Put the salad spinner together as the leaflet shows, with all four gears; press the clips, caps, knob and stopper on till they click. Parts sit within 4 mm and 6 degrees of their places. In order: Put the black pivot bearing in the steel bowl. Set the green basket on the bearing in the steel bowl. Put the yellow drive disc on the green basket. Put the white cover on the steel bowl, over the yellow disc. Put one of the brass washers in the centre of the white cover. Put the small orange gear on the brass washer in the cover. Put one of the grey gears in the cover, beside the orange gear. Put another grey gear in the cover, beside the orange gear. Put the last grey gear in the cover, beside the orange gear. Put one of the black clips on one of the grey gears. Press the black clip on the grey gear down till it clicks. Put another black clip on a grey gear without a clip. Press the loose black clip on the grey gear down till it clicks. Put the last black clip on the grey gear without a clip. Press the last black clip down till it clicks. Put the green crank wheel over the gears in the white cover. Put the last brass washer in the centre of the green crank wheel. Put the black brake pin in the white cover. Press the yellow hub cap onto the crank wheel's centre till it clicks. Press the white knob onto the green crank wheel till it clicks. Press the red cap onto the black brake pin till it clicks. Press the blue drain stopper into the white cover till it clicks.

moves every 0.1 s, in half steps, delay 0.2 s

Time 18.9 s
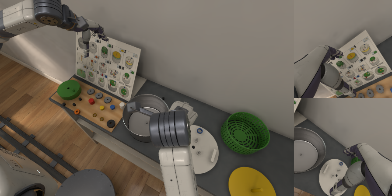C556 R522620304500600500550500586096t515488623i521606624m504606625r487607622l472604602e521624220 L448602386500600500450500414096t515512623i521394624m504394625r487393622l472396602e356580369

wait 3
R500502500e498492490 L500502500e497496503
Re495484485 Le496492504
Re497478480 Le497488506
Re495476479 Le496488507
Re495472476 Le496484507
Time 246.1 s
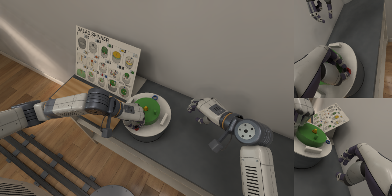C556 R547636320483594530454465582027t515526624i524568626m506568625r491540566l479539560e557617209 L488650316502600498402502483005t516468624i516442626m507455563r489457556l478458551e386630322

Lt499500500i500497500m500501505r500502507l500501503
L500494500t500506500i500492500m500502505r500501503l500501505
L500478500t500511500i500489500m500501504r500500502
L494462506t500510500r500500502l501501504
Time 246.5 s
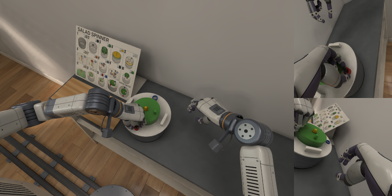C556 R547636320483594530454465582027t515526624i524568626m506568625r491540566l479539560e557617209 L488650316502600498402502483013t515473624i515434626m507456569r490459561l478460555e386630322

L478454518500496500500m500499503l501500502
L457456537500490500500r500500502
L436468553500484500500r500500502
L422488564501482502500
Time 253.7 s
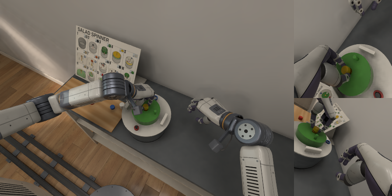C556 R547636320483594530454465582027t515526624i524568626m506568625r491540566l479539560e557617209 L498642336500600500418500443008t516470624i517439626m507455563r490457557l478459552e401626326

L501514502r499500499l500499499
L500516500500500500500m500500499
L500520500
L499524503
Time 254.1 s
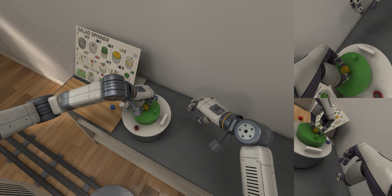C556 R547636320483594530454465582027t515526624i524568626m506568625r491540566l479539560e557617209 L498643335501600500418501443007t516470624i515439626m507455563r490457556l478458551e401627326

L499526503
L498528501
L498528501
hold
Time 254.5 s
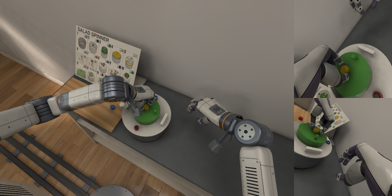C556 R547636320483594530454465581027t515526624i524568626m506568625r491540566l479539560e557617209 L499644335502600500418502443007t516470624i515439626m507455563r489457556l478458551e401627325

hold
L499526503
L499528503
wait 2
L498514501
L500502500
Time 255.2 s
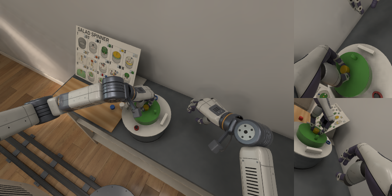C556 R547636320483594530454465581027t515526624i524568626m506568625r491540566l479539560e557617209 L499644335502600501418502443007t517470624i516440625m507455563r489457556l478458551e400627325

L503498501505500509500
L503498498513500511500
L502498496519500512500
L501496495517500513500
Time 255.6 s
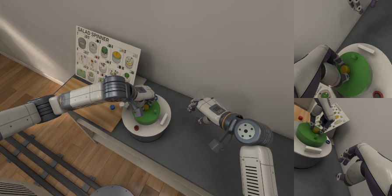C556 R547637321483594530454465582027t515526624i524568626m506568625r491540566l479539560e557617209 L499644336497600504418500443008t517470624i516440625m507455563r489457556l478458551e403626326

L502496499512500509500
hold
hold
hold
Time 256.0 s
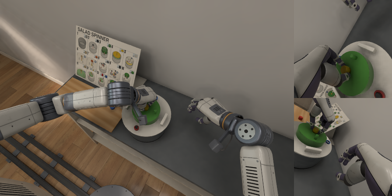C556 R547636320483594530454465582027t515526624i524568626m506568625r491540566l479539560e557617209 L499643335491599513418500443008t517470624i515440625m507455563r489457556l478458551e405625326

L500502500493500495500t503468486i507533483
L498502501485500490500t501486496i503515495
L498504504481500488500t500501500i500499500
L496502505483500487500t500503500i500497500
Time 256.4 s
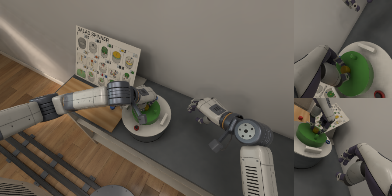C556 R547636320483594530454465582027t515526624i524568626m506568625r491540566l479539560e557617209 L499644335495600508418500443008t517470624i516440626m507455563r489457556l478458551e404626326

L498502504489500493500t500504500i499495500
L500502500t499506500i499492500m500501504r500502503l501502502
Lr501503504l500501503
Lt499501500i500497500m499502507r500501506l501502506
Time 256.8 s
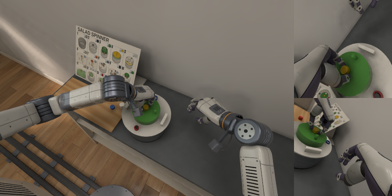C556 R547636320483594530454465582027t515526624i524568626m506568625r491540566l479539560e557617209 L498644336500600500418500443016t516475624i515434626m507456563r490458557l478458551e401627325

Lm499501507r500500504l500501504
L498492501t499507500i500492500m500500503r500500502
L498476501m500500502r500500502l500500502
L482472513m500500502r500500502
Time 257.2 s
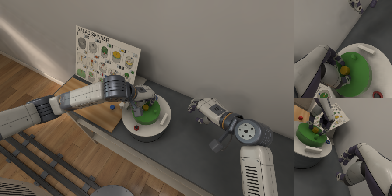C556 R547636320483594530454465582027t515526624i524568626m506568625r491540566l479539560e557617209 L499644336500600500418500443020t515478624i515428626m506457571r490459562l478460557e401627325

L453482534m500499503r500500502
L423498554r500500502l501500501e419490517
L410508564e403488512
L406514566e400488507
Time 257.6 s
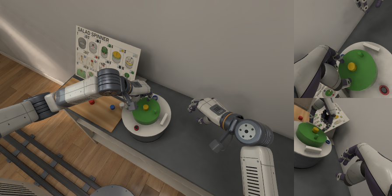C556 R547636320483594530454465582027t515526624i524568626m506568625r491540566l479539560e557617209 L490640341500600500418500443030t515485624i515422626m506457574r490460565l478460558e394625328

L408516565l500501501
L419532559
L433556548
L452582533
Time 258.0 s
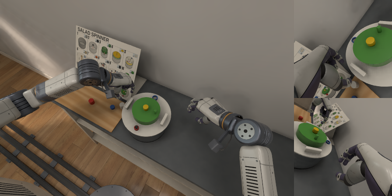C556 R547636320483594530454465582027t515526624i524568626m506568625r491540566l479539560e557617209 L472644354500600500418500443031t515485624i515422626m506456574r490460566l479461559e375622328

L477600516
L493598504
L502578499
L500548500
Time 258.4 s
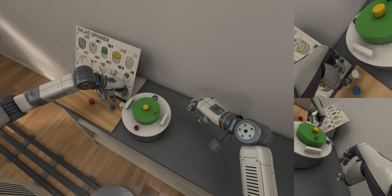C556 R547636320483594530454465582027t515526624i524568626m506568625r491540566l479539560e557617209 L466662359500600500418500443031t515485624i515422626m506456574r490460566l479461560e367626323

L500520500
hold
hold
hold
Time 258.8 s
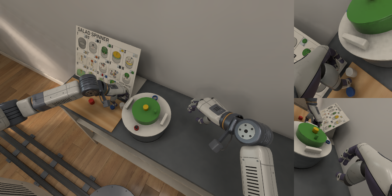C556 R547636320483594530454465582027t515526624i524568626m506568625r491540566l479539560e557617209 L466668359500600500418500443031t515485624i515422626m506456574r490460566l479461560e367628321

L500522500t500495500i500506500
L498542501
L498546501t500495500i500506500
L500534500t500496500i500507500
L500520500t500496500i500507500
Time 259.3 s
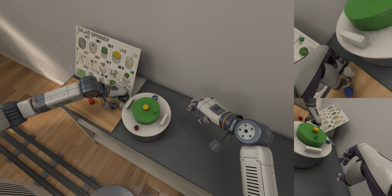C556 R547636320483594530454465582027t515526624i524568626m506568625r491540566l479539560e557617209 L466673359500600500418500443024t515481624i515427626m506456574r490460566l479461560e367629319

Lt500496500i500507500
Lt500496500i500507500
Lt500496500i501507500
Lt500498500i501505499
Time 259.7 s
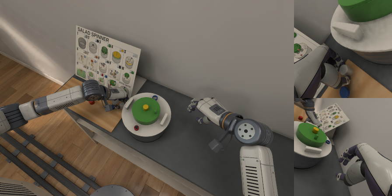C556 R547636320483594530454465582027t515526624i524568626m506568625r491540566l479539560e557617209 L466677359500600500418500443016t515476624i515435626m506456574r490460566l479461560e367630319

Lt501492498i502509497m500500499r500500499l500499499
Lt501486496i502513495m500500497r500500497l501500497
Lt502484496i502514495l501499497
Lt502483496i502514495m500500497r500500497
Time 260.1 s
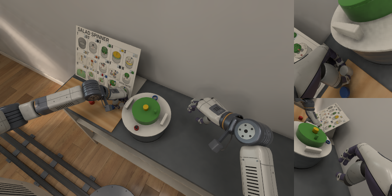C556 R547636320483594530454465582027t515526624i524568626m506568625r491540566l479539560e557617209 L466677359500600500418500443014t515476625i516438626m507456573r490459565l478461559e367630319

L500492500t501484496m500500497r500500497l501500498
L500478500m500500497l500500498
L500454500m500500497r500500497l500500498
L502426499
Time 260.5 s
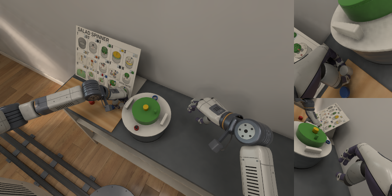C556 R547636320483594530454465582027t515526624i524568626m506568625r491540566l479539560e557617209 L466676359500600500418500443013t515475624i516439625m507456569r490460561l479461556e367630319

L502402499m500500497r500499497l500499498
L503390501
L510386494m500500497r500499498l500499498
L524388486
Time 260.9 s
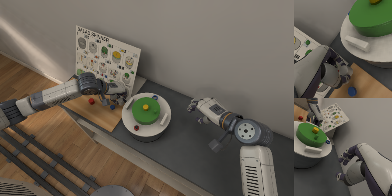C556 R547636320483594530454465582027t515526624i524568626m506568625r491540566l479539560e557617209 L466660359500600500418500443013t515475624i516439625m507456566r490459558l479460553e367625324

L546402471e556476537
L567422456t502485497i502514496m500499499r500499499l500499499
L582442446
L592454440t502484496r499499499
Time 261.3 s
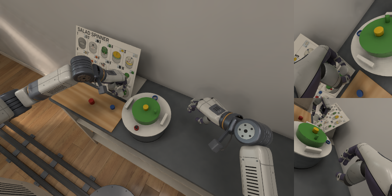C556 R547636320483594530454466582027t515526624i524568626m506568625r491540566l479539560e557617209 L472639355500600500418500443013t515475624i516439625m507456564r490459557l478459552e378621331

L596464438
L595468436
L595468436
L596466438e601468499
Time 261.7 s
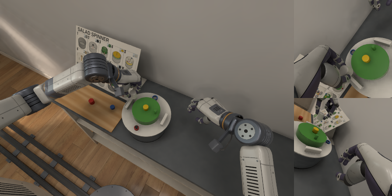C556 R547636320483594530454466582027t515526624i524568626m506568625r491540566l479539560e557617209 L490630343500600500418500443013t515475624i516438626m507455563r490458556l478458551e399620332

L580482447e575462505
L548510467e537482499
L521526485
hold
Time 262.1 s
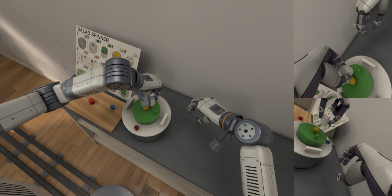C556 R547636320483594530454465582027t515526624i524568626m506568625r491540566l479539560e557617209 L508625331500600500418500443013t515475624i516438626m507455563r490458556l478458551e415614331

hold
hold
hold
L498512501498500501500
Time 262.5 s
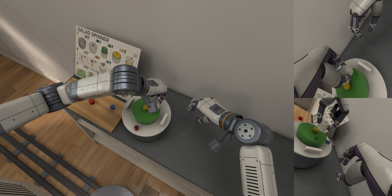C556 R547636321483594530454465582027t515526624i524568626m506568625r491540566l479539560e557617209 L509628330500600500418500443013t515475624i516438626m507455563r490458556l478458551e415615331

L497524502496500505500
L497532502495500507500
L498530501494500506500
L500524500
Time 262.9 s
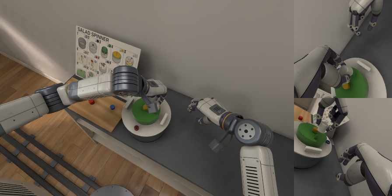C556 R547636320483594530454465582027t515526624i524568626m506568625r491540566l479539560e557617209 L509631330498600498418497443013t515475624i516438626m507455563r490458556l478458551e415616330

L500518500498500501500
L500512500
L500508500
hold
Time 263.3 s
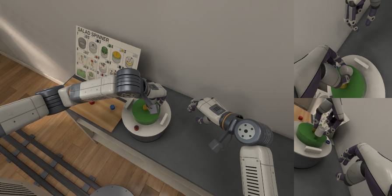C556 R547636320483594530454465582027t515526624i524568626m506568625r491540566l479539560e557617209 L509636330496600496418494443013t515475624i516438626m507455563r490458556l478458551e414618329

hold
L500500500
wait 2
L500506500t504475492i504524490r500500501l501500501
L500512500t505463485i507535482m500500501
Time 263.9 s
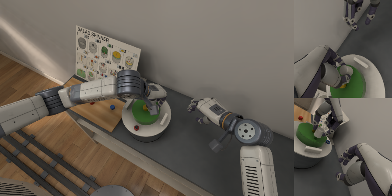C556 R547636320483594530454465582027t515526624i524568626m506568625r491540566l479539560e557617209 L509637330496600496418494443013t515475624i516438626m507455563r490458556l478458551e414618329

L500518500t505461483i507537480r500499500
L500520500t505461483m499500500l500500499
L500520500m500500499
L500518500i508537480r500500499
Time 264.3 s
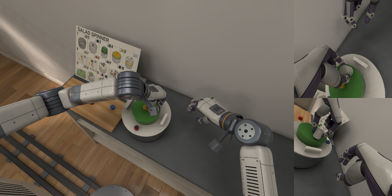C556 R547636320483594530454465582027t515526624i524568626m506568625r491540566l479539560e557617209 L509639330496600496418494443012t516474624i515439625m507455564r490457557l478458552e413619328

L500514500
L498518501
L501524502
L501526502
